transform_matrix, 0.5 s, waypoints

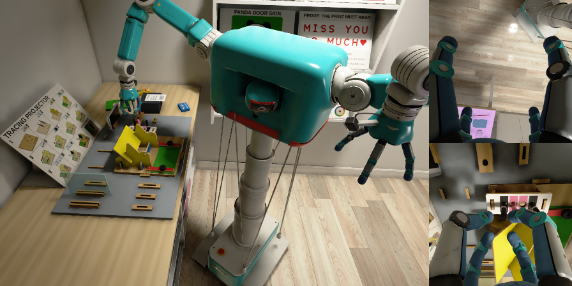R 237 -566 181, 3 0 -100, 19 98 0, 30, tips 0 -21 123, 22 0 123, 0 22 124, -22 0 124. L 265 390 464, 0 0 -100, 0 -100 0, 126, tips 0 73 123, 73 0 123, 0 -73 123, -73 0 123. Base. Camera 829 377 862, -61 -47 -63, -62 78 2
right matrix: -0.981 0.190 0.027 0.237 0.190 0.982 -0.003 -0.566 -0.027 0.002 -1.000 0.181; gripper: 0.030; thumb: 0.000 -0.021 0.123; index: 0.022 0.000 0.123; middle: 0.000 0.022 0.124; ring: -0.022 0.000 0.124
left matrix: 1.000 0.000 -0.001 0.265 0.000 -1.000 0.000 0.390 -0.001 0.000 -1.000 0.464; gripper: 0.126; thumb: 0.000 0.073 0.123; index: 0.073 0.000 0.123; middle: 0.000 -0.073 0.123; ring: -0.073 0.000 0.123
base: 0.000 0.000 0.000

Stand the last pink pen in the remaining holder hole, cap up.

right matrix: -0.978 0.206 0.039 0.233 0.206 0.979 -0.015 -0.576 -0.041 -0.007 -0.999 0.185; thumb: 0.000 -0.022 0.123
left matrix: 1.000 0.001 0.000 0.265 0.001 -1.000 0.000 0.390 0.000 0.000 -1.000 0.464
